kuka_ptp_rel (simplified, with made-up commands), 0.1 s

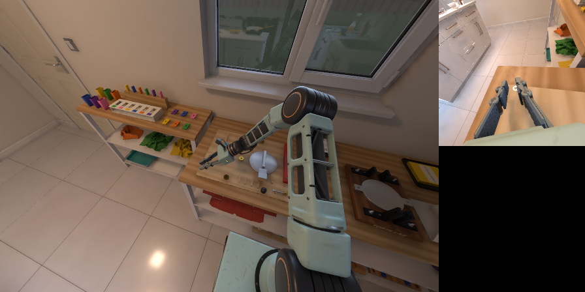R joints -9 61 18 98 58 46 35, 395 399 55, -32 74 -59, 92 40 0, 21. Torso joints 396. Base. Camera -6 161 730, 62 22 -75, 33 -94 0

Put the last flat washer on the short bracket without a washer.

PTP_REL {A1 -0.07, A2 0.05, A3 -0.01, A4 -0.08, A5 -0.02, A6 -0.03, A7 0.08}
SET_base({forward 0.0, left 2.2, turn_left 0.00})
